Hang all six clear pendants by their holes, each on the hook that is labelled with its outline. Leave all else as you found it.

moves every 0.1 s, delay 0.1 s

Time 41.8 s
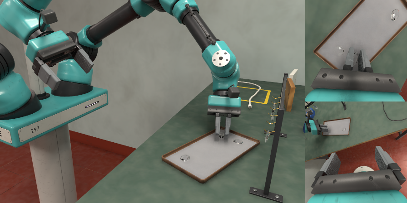C520 R452537398566570471445518418094 L551585419489583446402501522015

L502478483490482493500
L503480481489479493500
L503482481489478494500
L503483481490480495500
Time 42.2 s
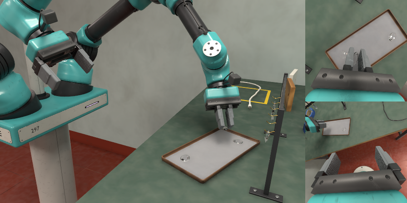C520 R452537398566570471445518418094 L552576412513574434401511493015

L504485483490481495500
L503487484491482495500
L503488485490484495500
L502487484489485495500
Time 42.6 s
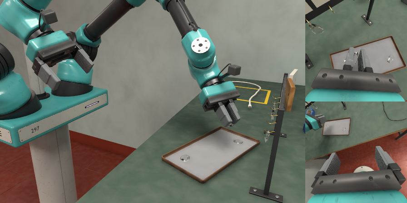C520 R452537398566570471445518418094 L553570405537563432408515464015

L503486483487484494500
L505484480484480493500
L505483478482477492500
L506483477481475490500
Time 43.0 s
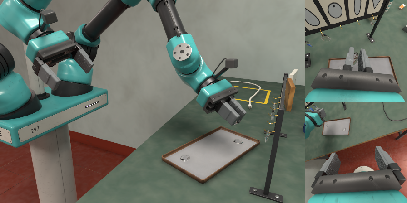C520 R452537398566570471445518418094 L555563397560544433423512438015

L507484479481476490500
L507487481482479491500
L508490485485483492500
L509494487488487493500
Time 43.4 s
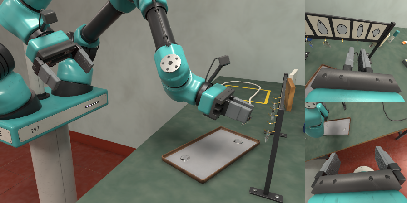C520 R452537398566570471445518418094 L558557388584518449449500414015

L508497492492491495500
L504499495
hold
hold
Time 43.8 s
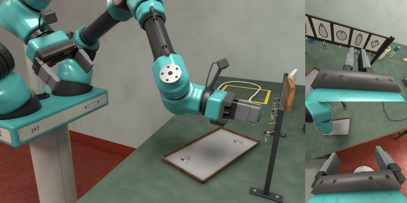C520 R452537398566570471445518418094 L561555385590509458458494409015

hold
L501500500501500502500
L502501499503501507500
L504502499505501511500
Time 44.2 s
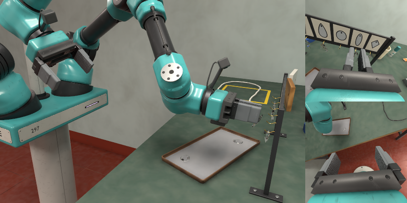C520 R452537398566570471445518418094 L561556385589514457458494410015

L504502499506501513500
L503502499505501511500
L503501498
L503503498
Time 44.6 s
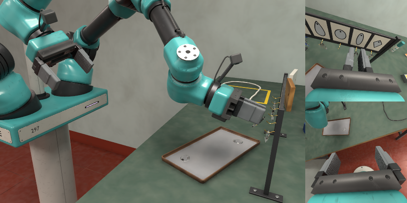C520 R452537398566570471445518418094 L562556384586529458458494410015

L503502499
L502502500
L501501500
L502502499499500499500
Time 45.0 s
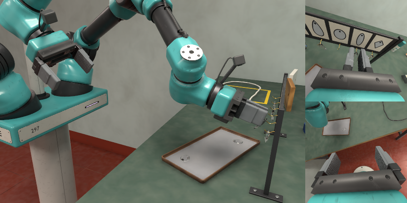C520 R452537398566570471445518418094 L563557384586529458458494410015

L502502499499500498500
L502503499498500495500
L502502499496500492500
L502503498495500490500
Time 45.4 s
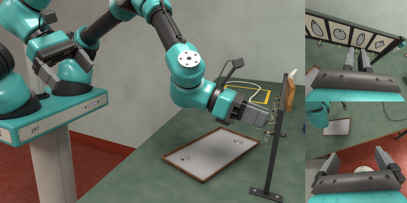C520 R452537398566570471445518418094 L564558384588521457457494410015

L502501498494500489500
L502501498495500491500
L501501499
hold
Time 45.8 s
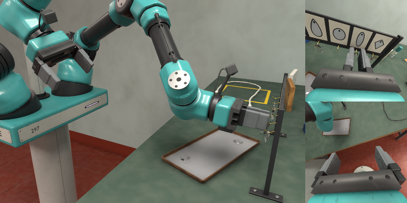C520 R452537398566570471445518418094 L565559383589508456456493410015

hold
hold
L500500500500500500511
hold
hold
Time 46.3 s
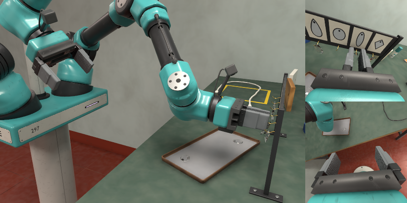C520 R452537398566570471445518418094 L565559383589508456456493410025

hold
hold
hold
L494497503
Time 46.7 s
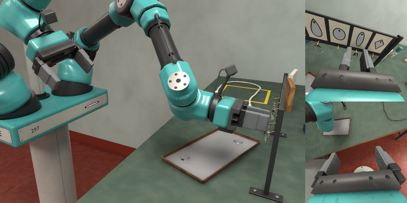C520 R452537398566570471445518418094 L565559383589508456456493410026

L488494506
L481494509502498503500
L476500510505496507518
L470507510507493512500
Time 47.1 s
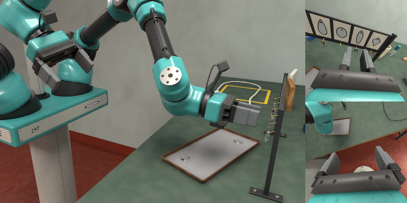C520 R452537398566570472445518418094 L557557387590514459459494409030

L466516510509490517500
L464521510510489522500
L462526509510489525500
L463529508509490527500
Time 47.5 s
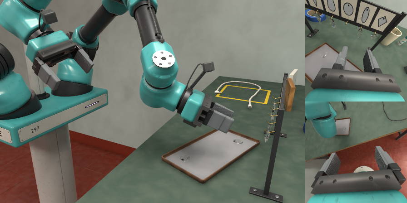C520 R452537398566570471445518418094 L542566391586545477475498403044

L463530507508492529500
L466529506506494529500
L471528504504495525500
L479526503503497519500
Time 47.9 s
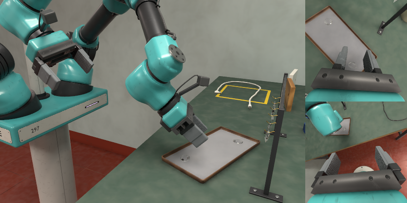C520 R452537398566570471445518418094 L527578394564576490485500401044

L487521502502498513500
L494513501501499508500
hold
hold
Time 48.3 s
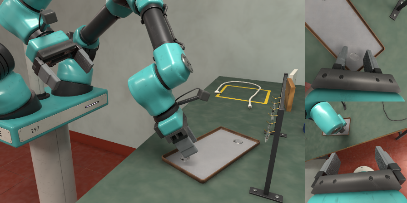C520 R452537398566570471445518418094 L524584395554584493487500401044

hold
L500506500500501500500
L501511499500502500500
L501511499
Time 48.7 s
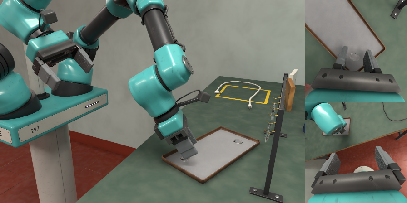C520 R452537398566570471445518418094 L524586394554584492486500401044

L500507500
L500505500
L500504500
hold
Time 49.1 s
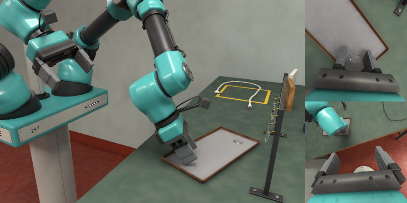C520 R452537398566570471445518418094 L524589394554584492486500401044

hold
L500500500500500500483
hold
hold
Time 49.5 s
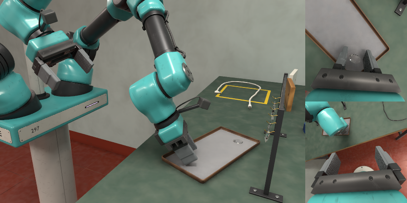C520 R452537398566570471445518418094 L524589394554584492485500401034

hold
hold
hold
L500494500500501500493
L501487501500502500504
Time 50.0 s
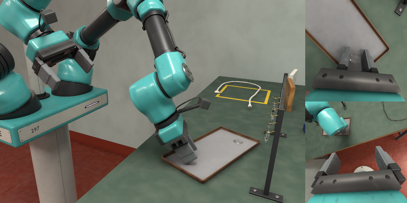C520 R452537398566570471445518418094 L524588394554584492485500401032

L507482505500507500500
L514482509500513501500
L520482513500519501500
L524482517499524500500
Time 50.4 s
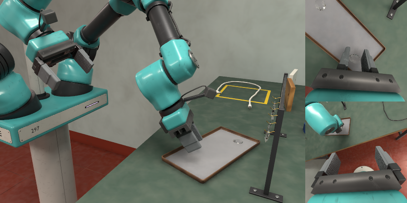C520 R452537398566570472445518418094 L529580398551584483467500406032

L529482519498528497500
L532482521498530494500
L534482522498530491500
L533482522497528488500
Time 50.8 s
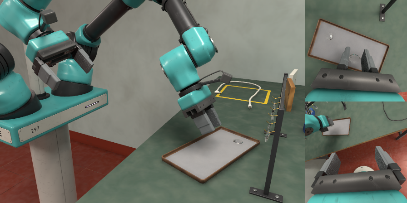C520 R452537398566570472445518418094 L543572406545579459431503428032

L531485520497525487500
L528487517497521486500
L526488516497519485500
L523489515498517485500
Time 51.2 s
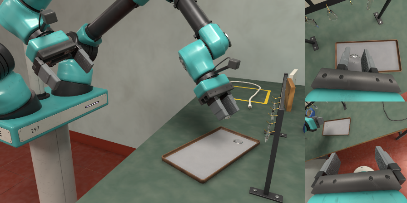C520 R452537398566570472445518418094 L555566414544567441413517454032

L516493510498512489500
L512495506499507492500
L512495505499504493500
L510496505499504494500
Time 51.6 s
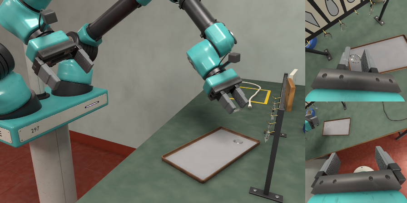C520 R452537398566570471445518418094 L561564418544560434410528466032

L509496505499504494500
L509496506498505492500
L517493510498508486500
L527489514497512479500
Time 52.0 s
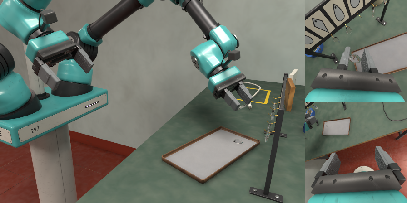C520 R452537398566570472445518418094 L567561420546553429412540473032

L530488515497512477500
L528490513498510478500
L525493508499507482500
L520496504499504487500
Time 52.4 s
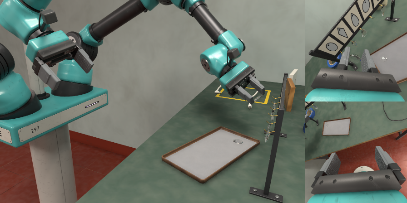C520 R452537398566570472445518418094 L579557426548536420426565484032

L512499501499502493500
hold
hold
hold
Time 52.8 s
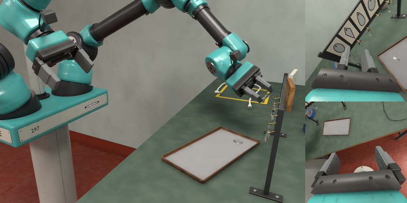C520 R452537398566570471445518418094 L582557426549532419430569485032

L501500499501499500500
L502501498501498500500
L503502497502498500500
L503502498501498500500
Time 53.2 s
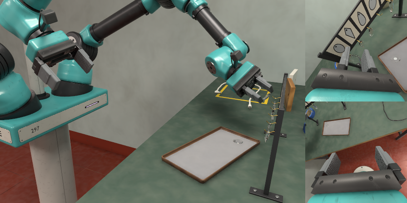C520 R452537398566570471445518418094 L583557425550533420430570485032

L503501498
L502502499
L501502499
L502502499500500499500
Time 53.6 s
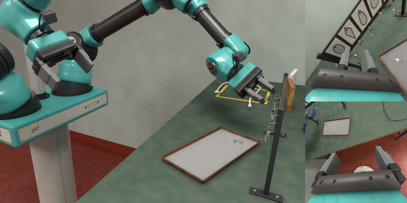C520 R452537398566570471445518418094 L583558424551533421430570484032

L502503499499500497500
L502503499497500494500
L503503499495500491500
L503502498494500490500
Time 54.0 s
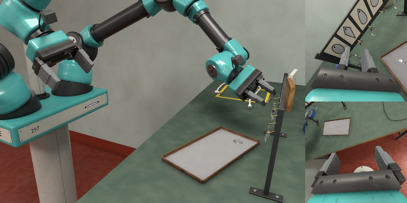C520 R452537398566570471445518418094 L585559424554526420436575481032

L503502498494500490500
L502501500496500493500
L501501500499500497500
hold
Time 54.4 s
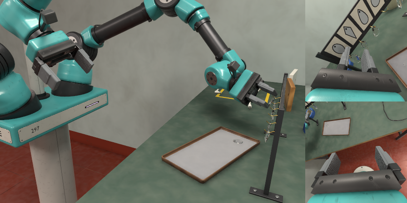C520 R452537398566570471445518418094 L585559424556516419444580477032

hold
L500500500500500500510
hold
hold
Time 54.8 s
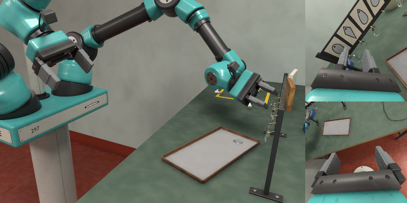C520 R452537398566570471445518418094 L585560424556516419444580477042

hold
hold
hold
hold
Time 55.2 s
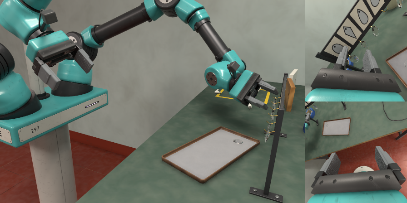C520 R452537398566570471445518418094 L585560424556516419444580477042

hold
L494497502
L488494505500500501500
L485494506500500505500
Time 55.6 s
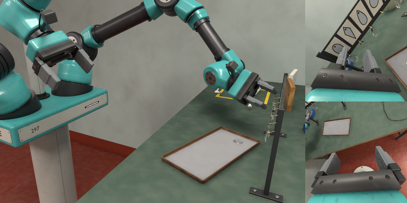C520 R452537398566570472445518418094 L583558425556516419444579477042

L485497504500500511496
L485502500501498518500
L488507497501496523500
L489511495501493527500
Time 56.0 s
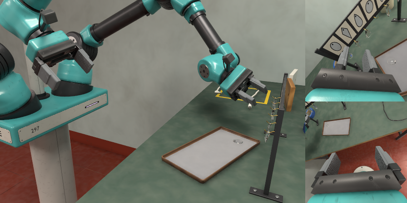C520 R452537398566570471445518418094 L577559425553530420427563476038

L490513494501490528500
L491513494502487526500
L492513493503486524500
L493511494503486521500
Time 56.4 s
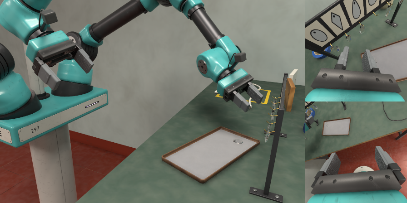C520 R452537398566570471445518418094 L573565423549552431413532462038

L494511494503486518500
L495510496502487514500
L495509496502488512500
L497508497502487511500
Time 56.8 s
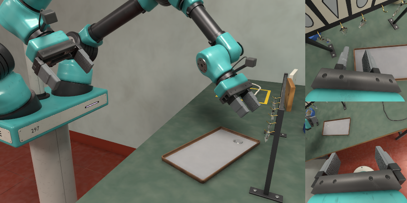C520 R452537398566570471445518418094 L570569421548566442417514446038

L496510495502484512500
L495513495503481512500
L494515494503477512500
L494517493503474512500
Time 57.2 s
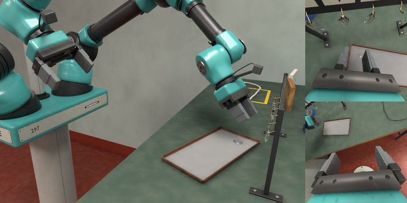C520 R452537398566570471445518418094 L568575418549577459434502425038

L495517494503475509500
L496517495503478506500
L497516496502483504500
L498514497501488502500
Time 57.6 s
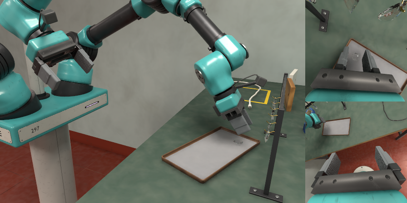C520 R452537398566570471445518418094 L566582416551583478461500408038

L499508499
L499502500501499500500
hold
L500500499500500500500
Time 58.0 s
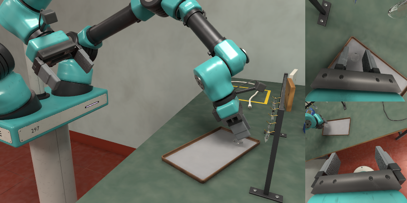C520 R452537398566570471445518418094 L566584416551584482466500406038

L500502499
L499506499
L499509499
L500509500
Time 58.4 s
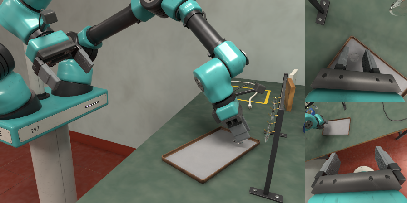C520 R452537398566570471445518418094 L566586416551584482466500406038

L501507500
L500505500
L500503500
hold
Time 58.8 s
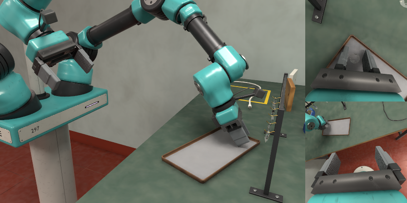C520 R452537398566570471445518418094 L566589416552584481466500406038

hold
L500500500500500500483
hold
hold
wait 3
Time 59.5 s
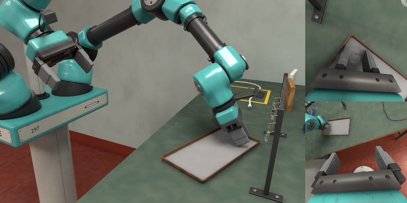C520 R452537398566570471445518418094 L566589416552584481466500406028

hold
hold
L500500500500500500494
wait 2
L500493500
L499486500501502500500
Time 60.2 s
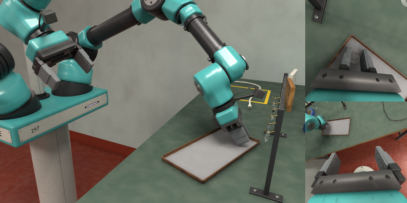C520 R452537398566570471445518418094 L566588416552584481466500406027

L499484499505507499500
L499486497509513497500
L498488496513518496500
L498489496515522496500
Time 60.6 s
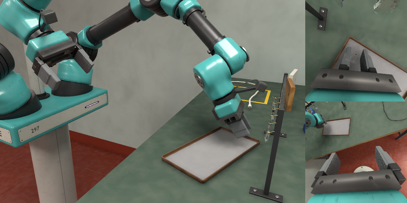C520 R452537398566570471445518418094 L565581415552584483450513415027

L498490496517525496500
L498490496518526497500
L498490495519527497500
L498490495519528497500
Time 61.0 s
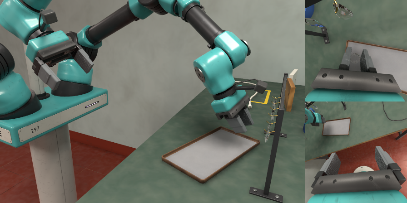C520 R452537398566570471445518418094 L564577413550585486424536446027

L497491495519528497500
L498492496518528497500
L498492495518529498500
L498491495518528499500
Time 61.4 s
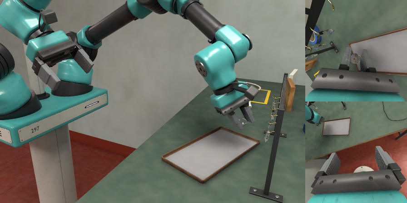C520 R452537398566570471445518418094 L563573411548587488412548494027

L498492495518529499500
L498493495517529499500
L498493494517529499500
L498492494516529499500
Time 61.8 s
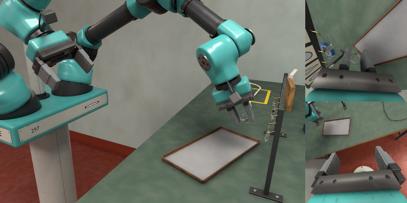C520 R452537398566570471445518418094 L562570408545589491422545543027

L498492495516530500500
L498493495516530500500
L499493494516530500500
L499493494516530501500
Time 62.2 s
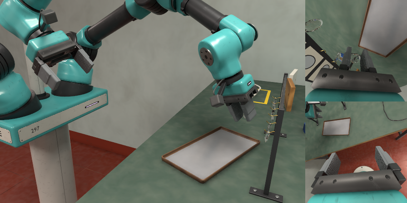C520 R452537398566570471445518418094 L562566406542590493451530582027

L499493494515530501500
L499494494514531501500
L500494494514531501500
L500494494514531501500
